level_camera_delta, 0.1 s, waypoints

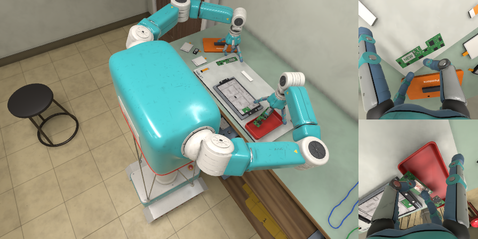R 446 820 549, -2 100 -1, -71 -2 -70, 20, tips 0 -16 122, 83 0 119, 0 17 123, -78 0 121. L 309 826 958, 1 100 0, -82 1 -57, 31, tips 0 22 123, 96 0 109, 0 -22 123, -96 0 108. Base. Camera 889, 2 85 52, 100 -3 0

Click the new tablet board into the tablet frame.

R510501481500516500485t500531475i501500500m500458460r500500500 L518500492500518500501t500500500i500500500m500499500r501500501 B501500500
